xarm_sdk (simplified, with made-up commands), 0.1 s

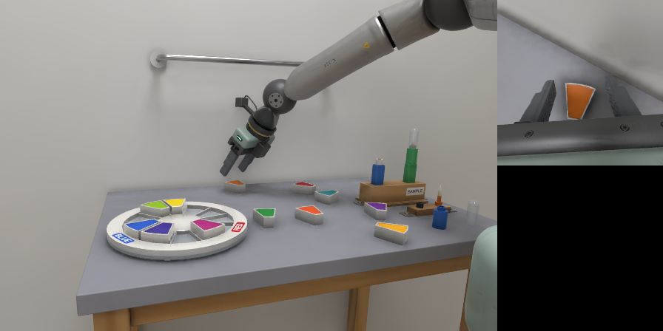R 757 227 836, 48 33 -81, 57 -83 0, 61. Camera -70 452 1009, 94 -30 -19, -30 -95 2
arm.set_servo_cartesian([757.1, 226.6, 836.5, 180.0, -35.8, 34.4])
arm.set_gripper_position(469)

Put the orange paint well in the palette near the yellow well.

arm.set_servo_cartesian([757.3, 228.1, 825.7, 180.0, -35.8, 34.4])
